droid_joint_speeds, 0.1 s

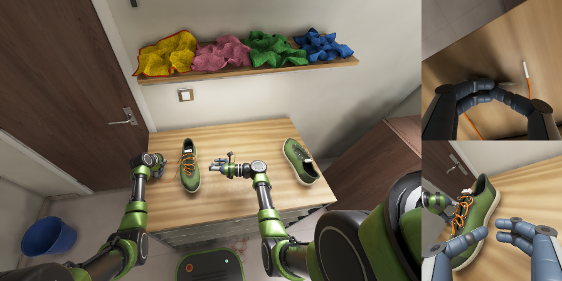R joints 9 -1 82 84 -85 31, 554 -90 980, 64 58 -50, 42 -81 -41, 10, tips 0 -14 130, 12 13 131, -12 13 131. L joints 2 12 73 26 -53 136, 596 200 879, 0 1 -100, 85 -53 0, 0, tips 0 6 128, 12 -5 130, -12 -4 130. Torso joints 789. Base. Camera 107 -11 1787, 59 -9 -80, -15 -99 0

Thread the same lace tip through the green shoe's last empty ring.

[0.00, 0.00, 0.00, 0.00, 0.00, 0.00, 0.92, 0.000, 0.000, 0.000, 0.000, 0.000, 0.000, 0.000, 0.000, 0.000, -0.01, 0.01, -0.01, 0.00, 0.01, 0.00, 1.00, 0.000, -0.010, -0.010, 0.000, 0.000, 0.000, 0.000, 0.000, 0.000, -0.001, 0.000, 0.000, 0.00]
